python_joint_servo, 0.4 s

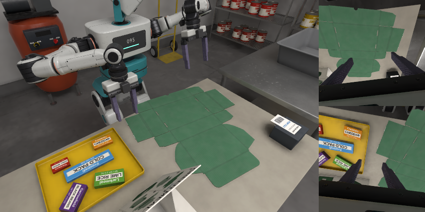R joints 106 52 -88 106 -83 96 -124, 469 -245 188, 14 0 -99, 4 100 0, 69. L joints 126 49 -96 113 -76 92 -116, 446 200 271, 31 0 -95, 0 100 0, 128. Torso joints 282. Base. Camera 999 -524 734, -58 49 -65, 64 76 1
right.servo_j([1.844, 0.912, -1.540, 1.847, -1.457, 1.680, -2.162])
right.gripper.move(0.069)
left.servo_j([2.194, 0.851, -1.671, 1.967, -1.329, 1.613, -2.030])
left.gripper.move(0.128)
torso.move(0.282)
base.move(0.000, 0.000, 0.000)

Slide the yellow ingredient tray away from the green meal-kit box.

right.servo_j([1.704, 0.914, -1.649, 1.683, -1.499, 1.578, -2.310])
right.gripper.move(0.040)
left.servo_j([2.194, 0.850, -1.671, 1.966, -1.328, 1.613, -2.030])
